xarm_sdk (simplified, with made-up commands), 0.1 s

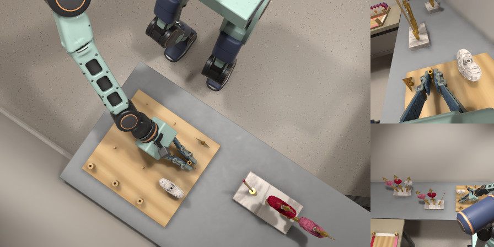R 473 246 812, 0 71 -71, 100 1 0, 11. Base. Camera 516 261 2158, -10 -6 -99, -57 82 0
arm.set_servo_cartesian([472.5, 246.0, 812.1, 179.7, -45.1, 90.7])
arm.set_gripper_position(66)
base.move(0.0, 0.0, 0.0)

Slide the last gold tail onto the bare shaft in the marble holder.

arm.set_servo_cartesian([472.5, 246.0, 822.1, 179.7, -45.0, 90.6])
arm.set_gripper_position(0)
